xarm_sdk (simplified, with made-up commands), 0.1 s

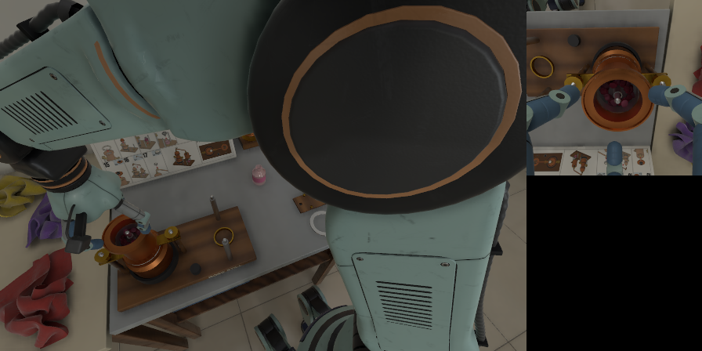R 359 294 225, 2 0 -100, 66 75 1, 77, tips 0 -47 147, 40 23 147, -40 24 147. Base. Camera 43 171 627, 53 -33 -78, -52 -85 0
arm.set_servo_cartesian([358.7, 293.6, 224.6, 179.4, 1.2, 138.9])
arm.set_gripper_position(462)
arm.move_thumb(0.0, -46.8, 146.9)
arm.move_index(40.0, 23.5, 146.8)
arm.move_middle(-40.1, 23.6, 147.3)
base.move(0.0, 0.0, 0.0)

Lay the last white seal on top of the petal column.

arm.set_servo_cartesian([350.0, 265.2, 235.1, 179.3, 1.2, 136.0])
arm.set_gripper_position(587)
arm.move_thumb(0.0, -57.3, 146.5)
arm.move_index(48.8, 28.0, 146.4)
arm.move_middle(-50.0, 28.6, 146.8)
